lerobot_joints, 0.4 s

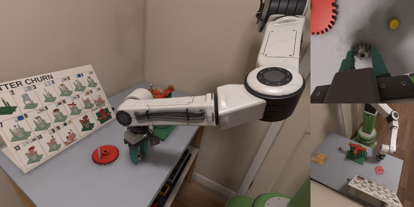R joints -100 65 103 80 -66 -74 23, 619 378 25, -1 0 -100, -16 -99 0, 38. Torso joints 580. Base. Camera 359 724 472, 45 -76 -46, -84 -53 6
{"j1.pos": -99.7, "j2.pos": 64.5, "j3.pos": 102.8, "j4.pos": 79.6, "j5.pos": -66.1, "j6.pos": -74.4, "j7.pos": 23.0, "grip.pos": 40, "t1.pos": 580.0, "forward.pos": 0.0, "left.pos": 0.0, "turn_left.pos": 0.0}

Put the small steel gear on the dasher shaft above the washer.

{"j1.pos": -100.0, "j2.pos": 64.1, "j3.pos": 102.5, "j4.pos": 79.7, "j5.pos": -66.0, "j6.pos": -74.4, "j7.pos": 22.9, "grip.pos": 0, "t1.pos": 580.1, "forward.pos": 0.0, "left.pos": -0.1, "turn_left.pos": 0.0}
